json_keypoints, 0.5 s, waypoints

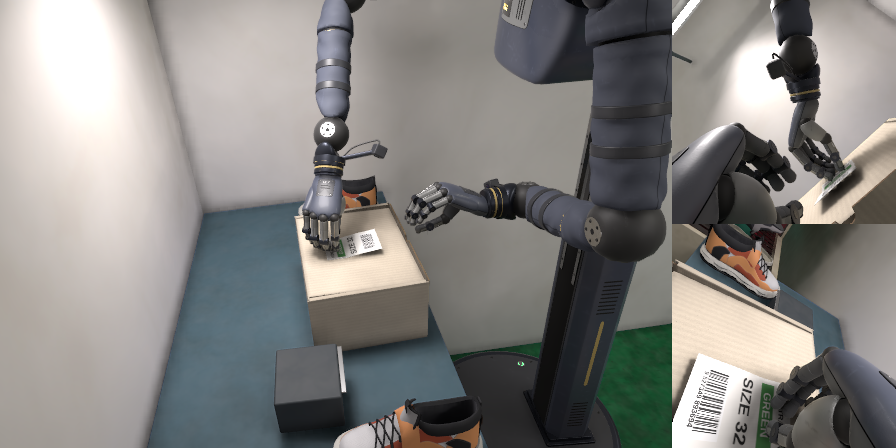R 462 26 154, 2 0 -100, 23 97 1, 10, tips 15 35 124, 22 60 125, 5 59 125, -13 60 122, -27 62 109. L 294 36 192, 82 13 -56, -58 8 -81, 17, tips 15 -31 124, 21 -63 125, 4 -62 125, -13 -63 121, -27 -65 109. Base. Camera 440 870 718, 2 -85 -53, -100 3 -8
{"right": {"points": [459.3, 26.3, 273.6, 458.5, 11.9, 153.6, 465.2, 40.8, 153.7], "thumb": [15.2, 35.1, 124.5], "index": [21.5, 59.9, 125.5], "middle": [4.5, 59.5, 125.2], "ring": [-12.9, 59.8, 121.9], "little": [-27.2, 62.2, 109.3]}, "left": {"points": [195.8, 20.5, 259.2, 283.1, 37.4, 176.5, 304.3, 34.4, 206.5], "thumb": [14.9, -30.7, 124.0], "index": [21.3, -62.9, 125.5], "middle": [4.4, -62.4, 125.0], "ring": [-12.6, -63.3, 121.3], "little": [-27.4, -65.3, 109.3]}, "base": [0.0, 0.0, 0.000]}

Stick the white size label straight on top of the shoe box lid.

{"right": {"points": [431.1, 22.8, 291.7, 431.6, 8.5, 171.7, 438.3, 37.5, 171.9], "thumb": [14.8, 35.9, 124.6], "index": [21.5, 59.3, 125.4], "middle": [4.7, 59.0, 125.4], "ring": [-12.9, 60.6, 121.9], "little": [-27.1, 62.2, 109.3]}, "left": {"points": [176.5, 33.4, 270.4, 245.3, 54.1, 169.8, 285.3, 45.9, 213.1], "thumb": [14.9, -19.7, 124.0], "index": [21.3, -73.8, 125.5], "middle": [4.4, -74.4, 125.0], "ring": [-12.6, -74.8, 121.3], "little": [-27.4, -76.8, 109.3]}, "base": [-0.2, 0.0, 0.000]}
